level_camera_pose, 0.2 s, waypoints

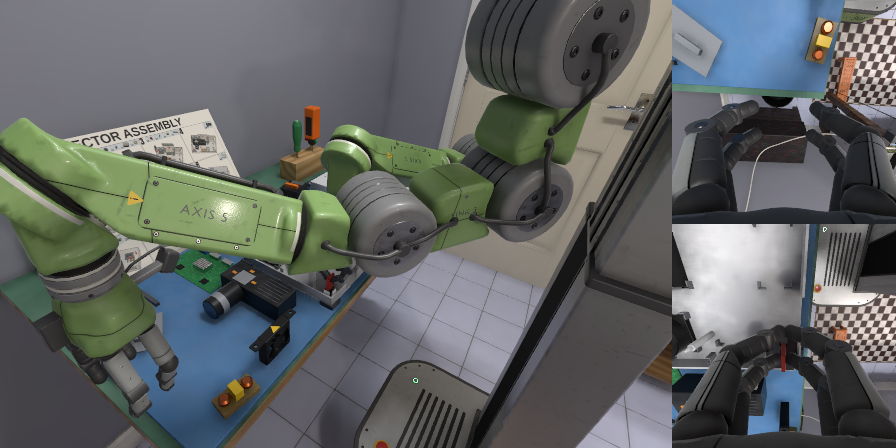R 29 449 531, -2 100 2, 85 3 -52, 0, tips 18 -5 147, 18 8 146, -18 7 147, -18 -10 147. L -217 377 239, 1 100 0, 86 -1 -51, 55, tips 18 35 147, 18 -36 146, -18 -35 147, -18 35 147. Base. Camera 506, 3 53 85, 100 -6 0
R507612383498600502585503448000t500500500i500500500m500500500r500500500 L446594310501600500586499449055t500500500i500500500m500500500r500500500 B500500500

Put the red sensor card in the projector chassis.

R507614383498600501585502448000t500503499i500496498m500495497r500507497 L446594310501600500586499449056t500500499i500499500r500501499
